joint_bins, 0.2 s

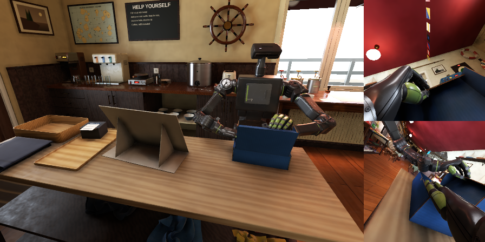R joints 39 31 -28 87 97 -69 -56, 514 -90 17, 10 48 -87, 17 86 49, 29, tips 54 105 74, 27 143 96, 4 153 102, -17 145 98, -40 122 85. L joints 58 28 -70 87 -78 -39 133, 656 26 202, 89 -44 -10, -10 1 -99, 0, tips 15 -39 124, 21 -53 125, 3 -56 126, -13 -57 123, -28 -54 110. Torso joints 322. Base. Camera 1460 -116 518, -89 -29 -36, -30 95 -1

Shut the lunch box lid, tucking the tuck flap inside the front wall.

128 128 128 128 128 128 128 77 128 128 128 128 128 128 128 128 128 128 128 128 128 128 128 126 139 137 164 179 133 78 1 128 128 128 128 127 129 128 128 128 128 128 128 128 128 128 128 128 128 128
